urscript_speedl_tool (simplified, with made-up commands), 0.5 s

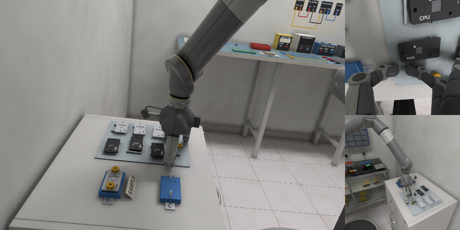R 51 459 715, 0 100 0, 15 0 99, 12, tips 0 -19 158, 30 123 158, 0 16 160, -30 123 158. Camera 463, 5 40 91, 99 -12 0

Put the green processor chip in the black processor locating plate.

speedl(in_tool([0.000, 0.000, 0.000, 0.00, 0.00, 0.00]), a=5)
rq_move(246)
set_thumb([0.000, 0.001, -0.002])
set_index([0.000, -0.004, 0.003])
set_middle([0.000, -0.007, 0.000])
set_ring([0.000, -0.004, 0.002])
